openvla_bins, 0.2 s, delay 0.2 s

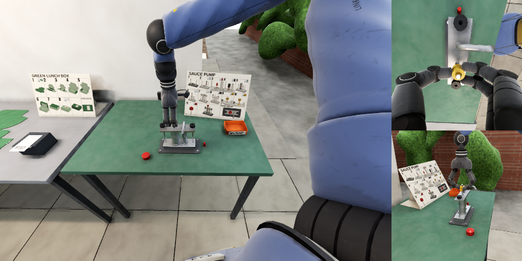R -110 -45 688, 0 74 67, -1 67 -74, 15, tips 0 -19 157, 15 18 159, -15 18 159. Camera 607, 0 -74 -67

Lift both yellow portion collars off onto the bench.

133 111 130 128 128 128 0 128 129 127 128 127 127 128 128 128
